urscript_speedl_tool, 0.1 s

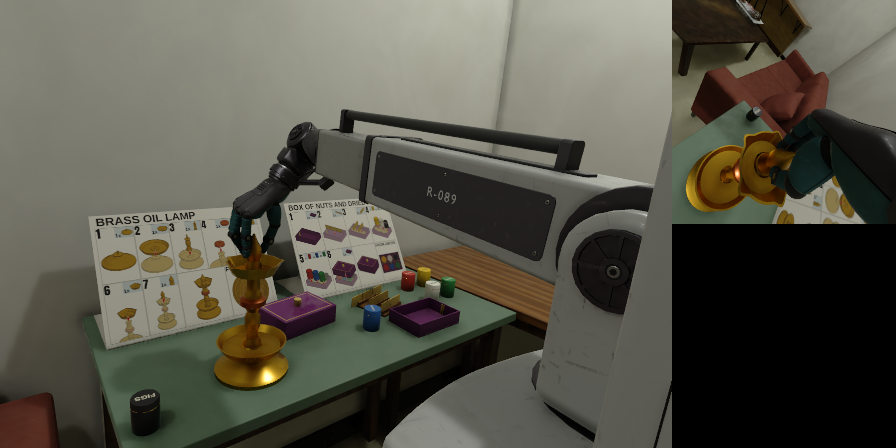R -144 233 764, -9 99 11, -76 0 -65, 23, tips 15 29 122, 21 68 123, 4 66 123, -12 59 120, -27 61 108. Base. Camera 493, 1 22 97, 100 -6 0

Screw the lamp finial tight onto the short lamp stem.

speedl(in_tool([0.010, -0.002, -0.001, 0.08, 0.28, 1.85]), a=5)
rq_move(233)
set_thumb([0.000, 0.000, 0.000])
set_index([0.000, 0.000, 0.000])
set_middle([0.000, 0.000, 0.000])
set_ring([0.000, 0.000, 0.000])
set_little([0.000, 0.000, 0.000])
set_base([0.000, 0.000, 0.00])
